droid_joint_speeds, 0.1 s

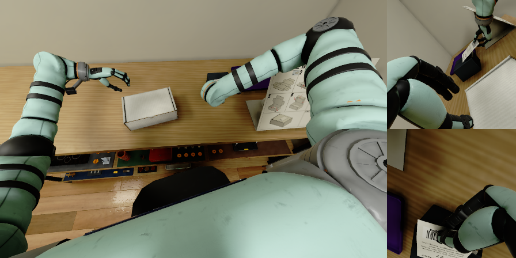R joints 87 57 -110 115 73 -103 -16, 482 -315 955, 73 -67 -12, -14 2 -99, 0, tips 13 34 104, 18 42 105, 3 46 105. L joints 56 30 -18 54 135 -103 -37, 568 132 1012, -7 -45 -89, -8 89 -45, 32, tips 12 -17 104, 17 -62 105, 3 -62 105. Torso joints 303. Base. Head -17 58. Camera 92 -20 1413, 44 -15 -88, -29 -96 2

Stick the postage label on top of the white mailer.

[0.26, -0.02, 0.07, 0.35, 0.49, -0.26, 0.19, 1.00, 0.000, 0.000, 0.000, 0.000, 0.000, 0.000, 0.001, -0.009, -0.003, 0.00, 0.00, 0.00, 0.00, 0.00, 0.00, 0.00, 0.61, 0.000, 0.000, 0.000, 0.000, 0.000, 0.000, 0.000, 0.000, 0.000, 0.000, 0.000, 0.000, 0.00, 0.00, 0.00]
